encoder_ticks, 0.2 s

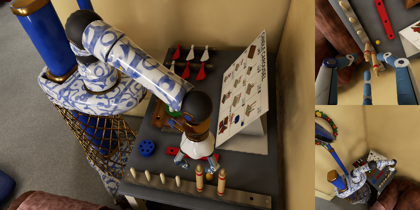R joints 37 44 32 78 -24 65 -49, 583 -168 998, 0 -1 -100, 68 73 -1, 52, tips 0 -34 146, 29 17 147, -29 17 146. Torso joints 579. Base. Camera 758 -490 1694, -43 49 -75, 84 52 -14
2469,2554,2410,2931,1770,2785,1487,52,0,-34,146,29,17,147,-29,17,146,579,0,0,2048

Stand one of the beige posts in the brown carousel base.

2468,2560,2407,2934,1767,2776,1489,50,0,-32,147,27,16,147,-27,16,147,579,0,0,2048
